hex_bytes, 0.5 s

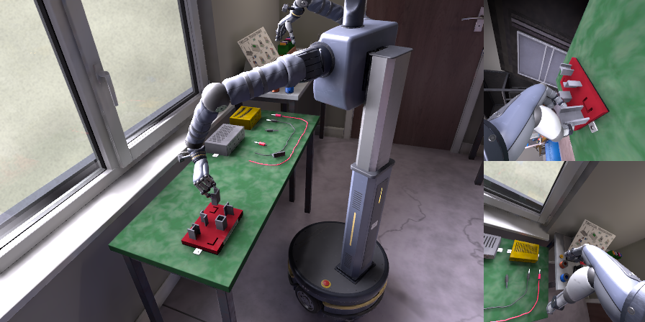R 195 392 1722, 0 100 0, -62 0 78, 96, tips 15 -12 123, 21 106 124, 4 106 125, -13 107 122, -28 104 102. L -183 794 1003, 54 82 -17, 29 1 96, 20, tips 15 -22 124, 15 -68 125, 7 -45 62, -10 -43 56, -22 -42 51. Base. Camera 892, -4 55 84, 100 8 0

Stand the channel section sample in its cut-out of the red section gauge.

8008008008008008000008008008008008008008008008008008008008008008008A27048728D3775923F30800800800800800800800800800800800800800800800800800800
